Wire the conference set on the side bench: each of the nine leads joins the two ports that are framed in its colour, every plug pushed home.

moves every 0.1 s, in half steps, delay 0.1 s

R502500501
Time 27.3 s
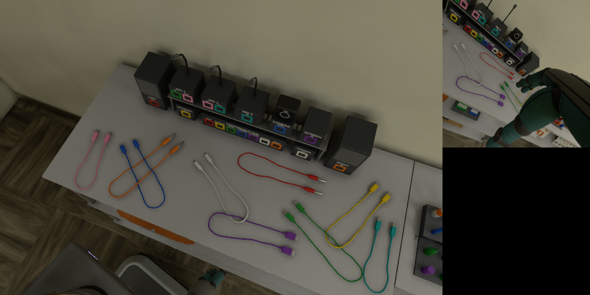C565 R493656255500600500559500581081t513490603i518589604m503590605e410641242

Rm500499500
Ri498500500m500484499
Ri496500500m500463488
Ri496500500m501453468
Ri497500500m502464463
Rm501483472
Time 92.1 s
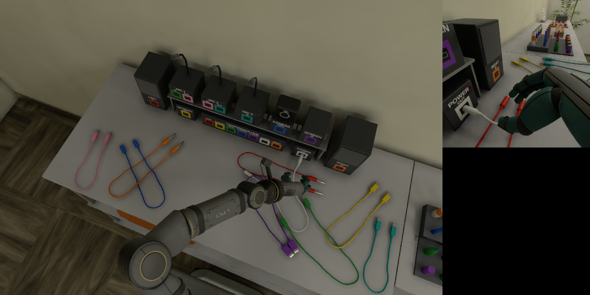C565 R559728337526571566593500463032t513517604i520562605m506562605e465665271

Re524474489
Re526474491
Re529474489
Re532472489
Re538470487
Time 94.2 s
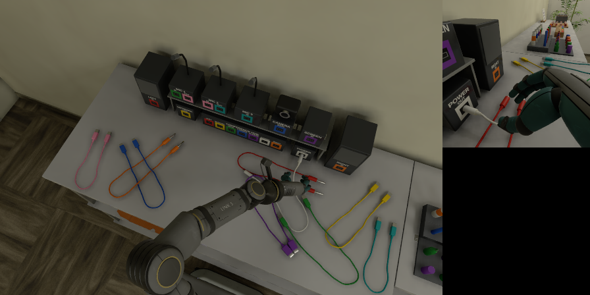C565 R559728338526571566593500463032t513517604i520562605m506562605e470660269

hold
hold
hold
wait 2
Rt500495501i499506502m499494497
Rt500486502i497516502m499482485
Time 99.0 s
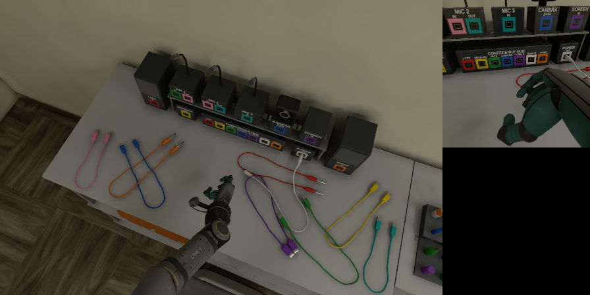C565 R497731333457571556579500561019t514517590i514562592m505536562e465649240

hold
hold
hold
R504500502
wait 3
R512500503500498500500
R528502504500494500500
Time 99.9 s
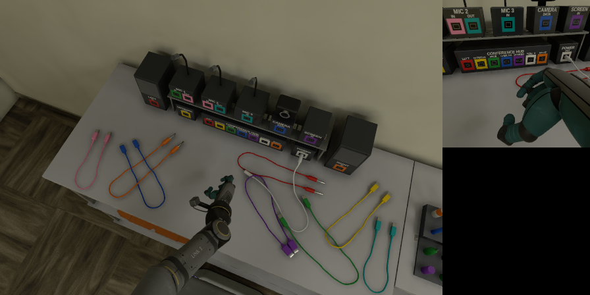C565 R497731334457571556579500561019t514517590i514562592m505536562e466649241

R555506504500490500500
R576508505501486502500e563488558
R598510507501482502500e568496574
R606514508500480500500e560512587
R605518507500482500500e549528596
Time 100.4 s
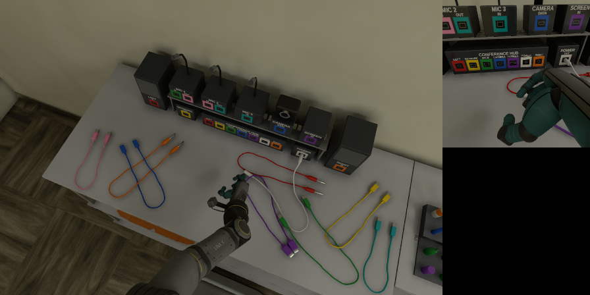C565 R512733335451570552572500569019t514517590i514562592m505536562e478648254

R595522504500484500500e542538596
R576520501498488501500e535536577
R553516501498492501500
R530510500500496500500
R513504500
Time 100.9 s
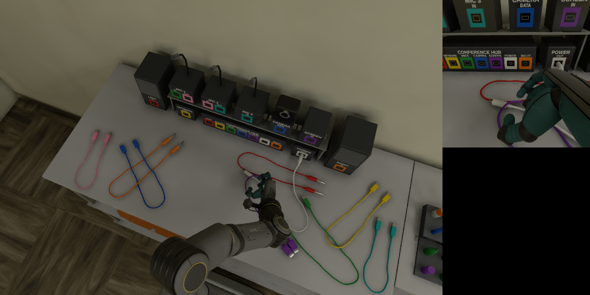C565 R528737336446571546565500576019t514517590i514562592m505536562e485655270

hold
hold
R497504510501500502500t500502500i500497500
R491510522502498503500t500505500i500495500
R481520542505496506500
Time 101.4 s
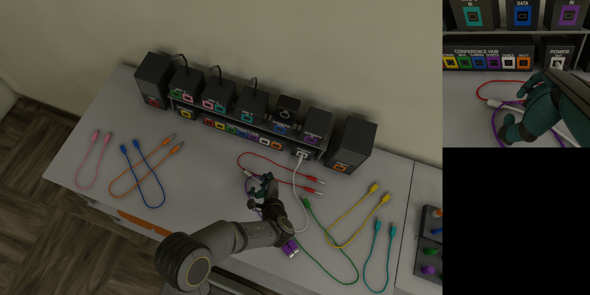C565 R529738337445570546564500577017t514519590i514559592m505536562e485656271

R476526555506494508500t500501500i500498499
R475530556506494508500t501503499i501496498m500500498
R479532546505496506500t500501500i500499500m500501500
R486532528504498505500i500497500m500500499
R494530512t500500501i500502501m500500501e498528524
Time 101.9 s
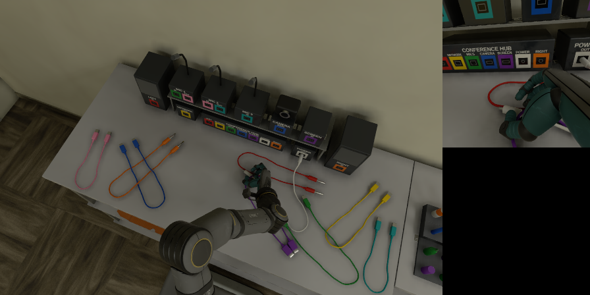C565 R523745348440565546561500579011t514522590i514555591m505537562e486663279

R500522503
R501514502
hold
Rm500500502
Rt500503500i500497500
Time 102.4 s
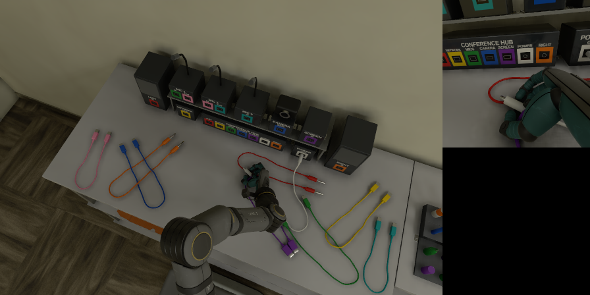C565 R523747348440565546561500579012t514522591i515557591m505536560e485666281

Rt500505500i500495500
hold
Ri500495500
Ri500495500
hold
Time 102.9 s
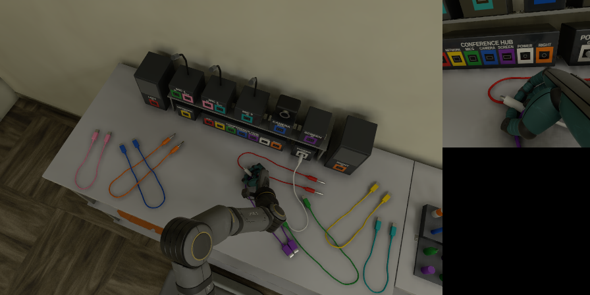C565 R523747348440565546561500579004t514526591i515551592m506536561e485666281

Rt500502500i500501500
Rt500503500
Rt500504500
Rt500504499
Rt500500499
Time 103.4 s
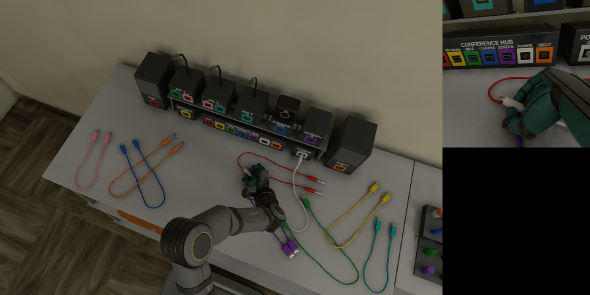C565 R523747348440565546561500579003t515529591i515552592m506536561e485666281

Rt501503497i501496498m500500501
Rt501507496i501493497m500500498
Rt501510495i502491495
Rm500500498
Ri501493497m500500498
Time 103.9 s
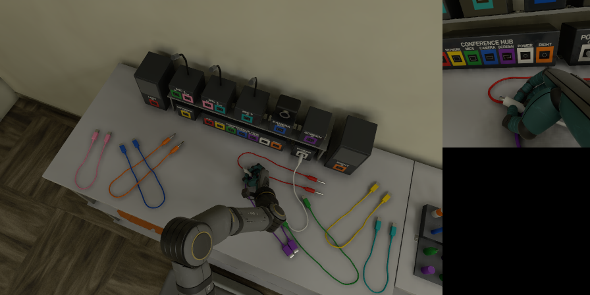C565 R523747348440565546561500579001t515530590i516549591m506537558e485666281

Rm500500498
Rm500500498
Ri501492496m500500498
R502502499
R502500499t501510495i502491495m500500498
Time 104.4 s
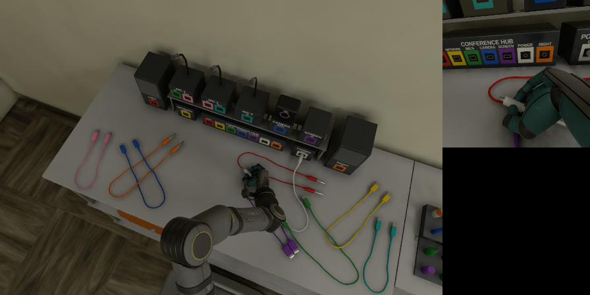C565 R523747348440565546561500579000t515530590i515549591m506537555e485666281

R502496499t501511494i502490494m500501498
R502486499i502489494
R502470499500502500500t500508497i501492497
R503458500500506500500t500505498i501495498
R505456506499520498500
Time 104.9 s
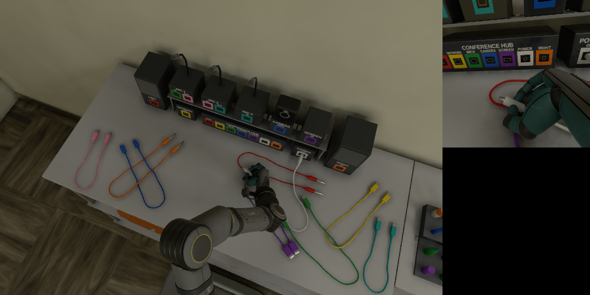C565 R523743348440565547562500578001t515530590i515549591m506538553e485662278

R508464511498534497500e469470461
R512478519496550495500e455482463
R514494522495562496500t501506497i501494497e443496470
R515502524495568496500t501507496i501493496e436510478
R516504525492570496500t501508496i501492496e430524487
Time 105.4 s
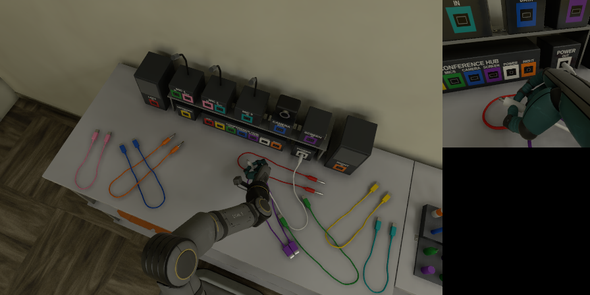C565 R527739353463568564587500550001t515530590i515549591m506538553e476659270

R515504526492572496500t501510495i502491495
R515504526492572499500t501511494i502490494
R512504526492572499500t502512494i502489494
R515504526493570500500
R514506529493568500500
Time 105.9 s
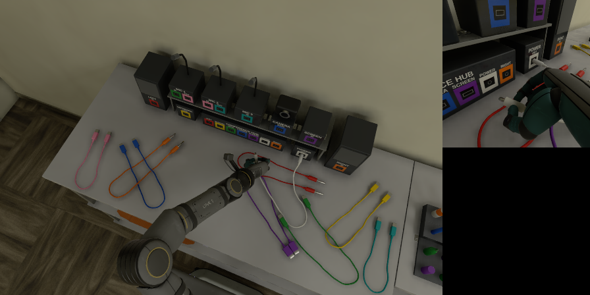C565 R531740359501573569600500497001t514531590i515549591m506538553e463668272

R515506531493562500500
R515508531494550499500
R515508531496534501500
R515506526498518501500t501510495i502490495
R513504520t501506497i501493497
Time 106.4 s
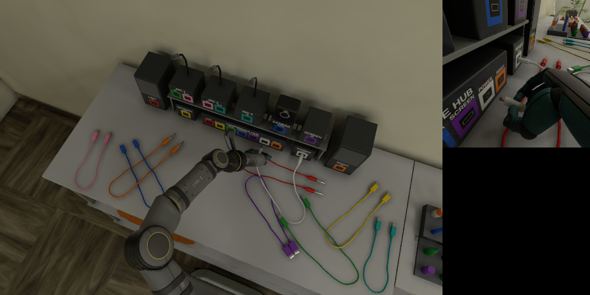C565 R535742366524575561593500463000t514531590i515549592m506538553e464679280

Rt501505498i501494497
R505500504
hold
hold
hold
R503500500494502502500t501506497
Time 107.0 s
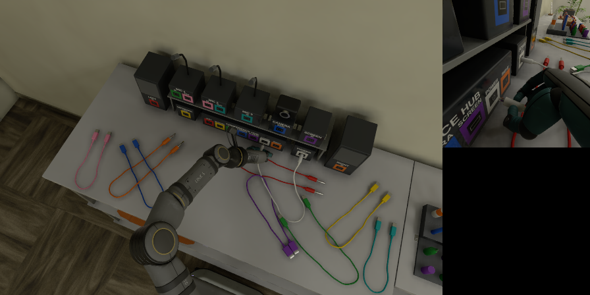C565 R536742367524575561593500463001t514530590i515549592m506538553e465680281

R502500503488504504500
R504500505485504506500
R504500505485504506500t501507497
R504498502489502506500i501493496
hold
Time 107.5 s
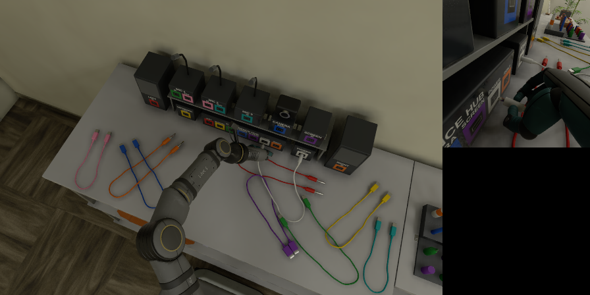C565 R536742368523582553592500460001t514530590i515549592m506538553e470679284

Rt501508496
Ri501492496
hold
Ri502492496
R503498500497502502500
R501498502492504503500
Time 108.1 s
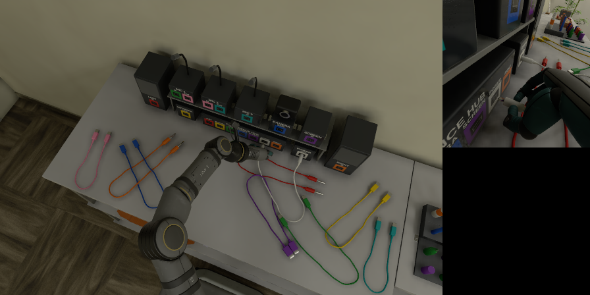C565 R536742368522582552592500460001t514530590i516549592m506538553e470679284

R502498503492502503500
R504500505
R505500506498500501500t502509495i501491495
R506498508
R506498508t502510495
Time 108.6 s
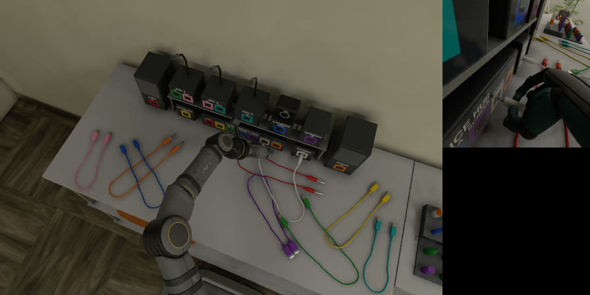C565 R536742369522585549591500459001t515530590i517549592m506538553e473680285

R503498508
R504500505i501490494
Rt503511494i501489493
Rt503512494i501488493
hold
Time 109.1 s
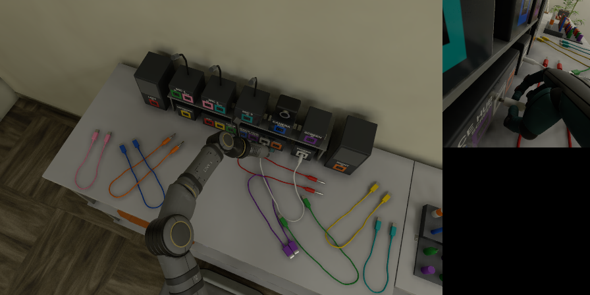C565 R537742369522585549591500459000t514531590i518550592m506538553e474681286

hold
hold
R501498502502504499500
R501498502504508499500t503515491i503485491
R501498504t504516490
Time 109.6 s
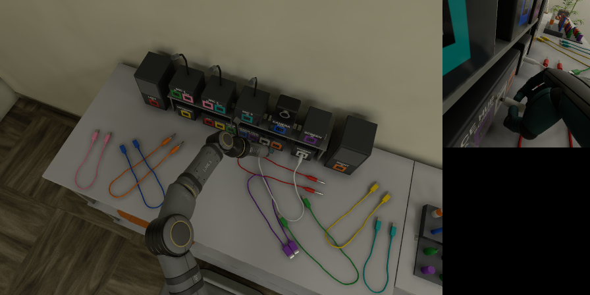C565 R537742370523584549590500457000t514531590i515549592m506538553e473681286

R503498508i504484490
R504498509
R507500510
R507500510
R507500512
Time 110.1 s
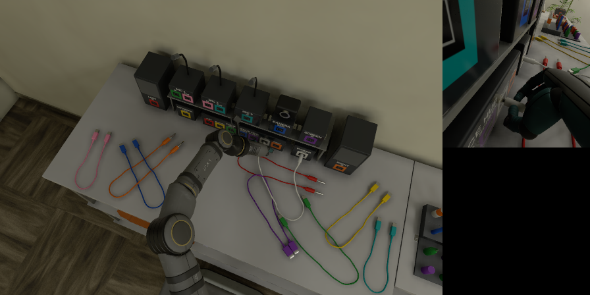C565 R537742371524584549590501456000t514531590i515549592m506538553e474682287

hold
hold
R504498505
hold
hold
R505500506
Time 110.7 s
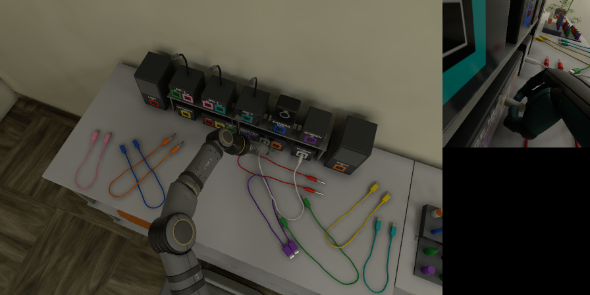C565 R537742371524584549590500455000t514531590i515549592m506538553e475683287

R506500511
R507500512
R506500515
hold
Rt504512494i503487493
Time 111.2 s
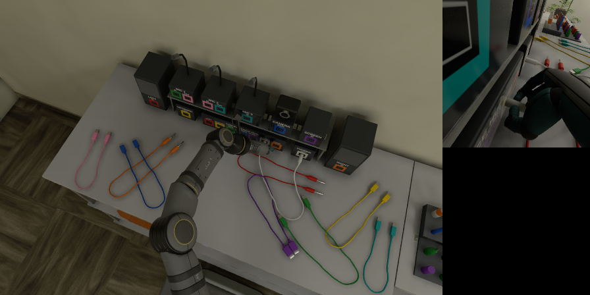C565 R537742372524584549589500455000t513531590i515550592m506538553e475684288

R506500511t502504498i501495498
R503500508t500499500i500501500
R502500503t501498500
R500502497t501498500i500502500
R499502496t501497500i500502500
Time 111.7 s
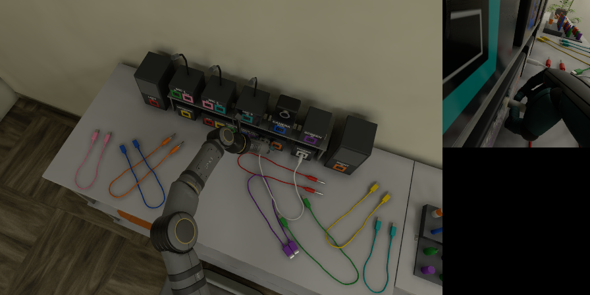C565 R538742372524583550590501456003t513529589i515551592m506538553e475683288

R499500496t500494501i499505500m500500501
R499498496t500495501i499505500m500499505
R501496494t501497501i500502500m500498506
R500492493t501495500i500504499m500499506
R498486491t501497500i500502499m499500505
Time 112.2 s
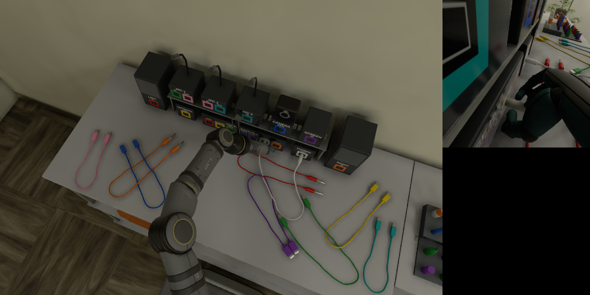C565 R537742371524584550590501456010t514524590i514556592m506536559e474682287

R495478484t500493501i499505500
R491470472t500495500
R484460455m500500501
R476456441
R479462441
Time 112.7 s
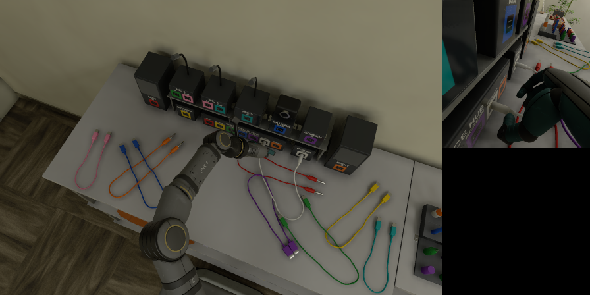C565 R534735364524583550590501456019t514517590i514561592m505536562e469674281

R483472450
R491484472
Re500486490
hold
hold
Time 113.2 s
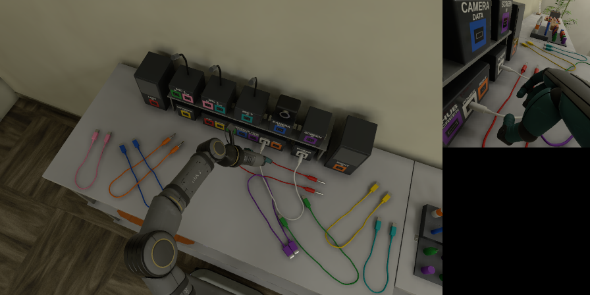C565 R532731358524583550590501456019t514517590i514561592m505536562e467669275

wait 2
Rt500498503i499503504
Rt500491511i498512511
Rt502481513i499521512
Rt501477510i500523507
Rt499482504
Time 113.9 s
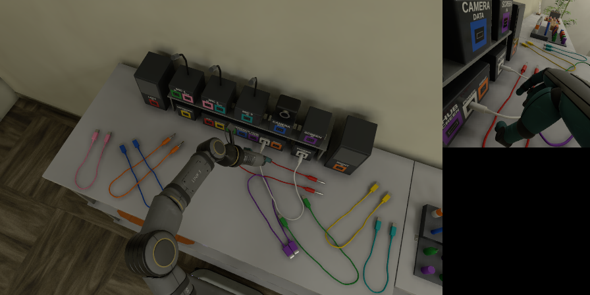C565 R532731358524584550590501456047t515500604i512583605m505536562e467669275

hold
Rt498495499
hold
B500501500
B500509500
B501522500
